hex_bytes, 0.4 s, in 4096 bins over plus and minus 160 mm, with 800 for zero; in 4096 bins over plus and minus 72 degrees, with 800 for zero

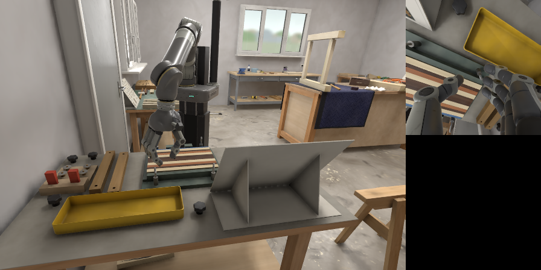R -131 362 689, -6 100 -4, -82 -7 -56, 42, tips 0 -34 176, 30 31 178, 0 31 178, -30 32 178. Base. Camera 1353, 1 37 93, 100 -3 0

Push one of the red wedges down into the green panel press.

800800800800800800B91800800800800800800800800800800800800AA97B568F
